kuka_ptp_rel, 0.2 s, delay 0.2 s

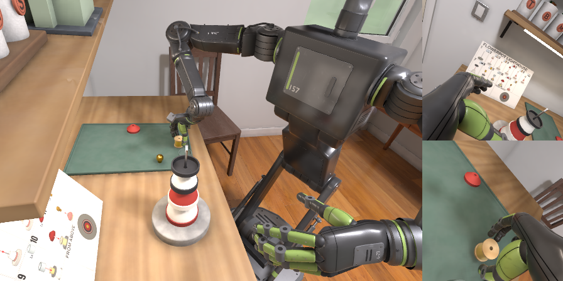R joints 81 59 -123 126 -126 99 -7, 297 -347 45, 0 -1 -100, -9 -100 1, 50, tips 15 13 124, 24 79 126, 6 78 125, -10 40 66, -21 39 60. L joints 67 79 -76 112 139 -21 17, 475 199 307, -1 -93 -38, -100 1 0, 96, tips 15 12 123, 21 -106 124, 4 -106 125, -13 -107 122, -28 -104 102. Torso joints 470. Base. Camera 756 286 625, -57 -57 -59, -76 64 12

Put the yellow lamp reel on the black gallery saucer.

R: GRIP(36.3)
R: SET_thumb({thumb_x 0.0, thumb_y 2.4, thumb_z 0.0})
R: SET_index({index_x 0.0, index_y -4.2, index_z 0.0})
R: SET_middle({middle_x 1.0, middle_y -3.2, middle_z 0.0})
